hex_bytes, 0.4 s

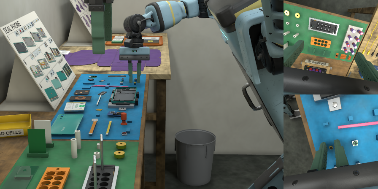R -28 457 1670, 0 97 -25, -100 1 4, 17. L -72 155 841, 0 100 0, -4 0 -100, 110. Base. Camera 477, 0 29 96, 100 0 0

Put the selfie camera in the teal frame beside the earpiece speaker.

800800800800800800E1B800800800800800800000800800800
